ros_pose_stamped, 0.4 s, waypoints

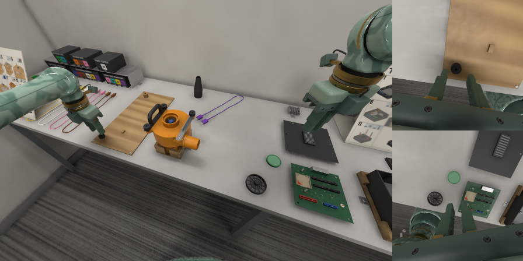R 441 -302 1019, 0 -2 -100, 17 -99 2, 14. L 575 398 859, 0 0 -100, -38 -92 0, 36. Base. Head 0 48. Camera 178 0 1293, 67 0 -74, 0 -100 0
right_pose: {position: {x: 0.4406, y: -0.3021, z: 1.0195}, orientation: {x: 0.996, y: 0.083, z: 0.001, w: 0.012}}
right_gripper: {position: 0.0139}
left_pose: {position: {x: 0.5753, y: 0.3977, z: 0.8586}, orientation: {x: 0.981, y: -0.195, z: -0.001, w: 0.000}}
left_gripper: {position: 0.0358}
base: {forward: 0.0000, left: 0.0000, turn_left: 0.000}
head: {pan: -0.001, tilt: 0.836}

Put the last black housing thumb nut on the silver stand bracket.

right_pose: {position: {x: 0.4407, y: -0.3023, z: 1.0193}, orientation: {x: 0.996, y: 0.083, z: 0.001, w: 0.012}}
left_pose: {position: {x: 0.5761, y: 0.4011, z: 0.8242}, orientation: {x: 0.981, y: -0.195, z: -0.001, w: 0.000}}
